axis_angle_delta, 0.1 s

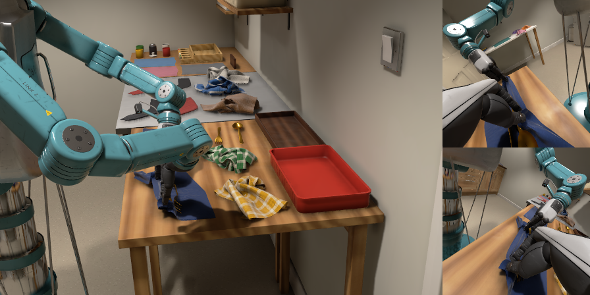R 400 -123 50, -24 1 -97, -4 100 2, 0, tips 15 37 125, 17 50 125, 6 45 63. L 394 27 49, -25 0 -97, -4 100 1, 0, tips 16 -40 125, 17 -54 126, 6 -45 62. Base. Camera 347 -1220 603, 17 92 -37, 98 -19 -3

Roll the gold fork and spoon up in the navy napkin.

right position: 0.8 0.0 0.0; rotation: -0.09 1.00 0.00 3.0; thumb: 0.2 2.3 -0.9; index: 0.4 -2.1 -1.0; middle: 0.0 0.0 0.1
left position: 0.8 0.0 0.1; rotation: -0.01 1.00 0.01 3.0; thumb: 0.1 -2.3 -0.9; index: 0.3 2.2 -1.0; middle: 0.0 0.0 0.1
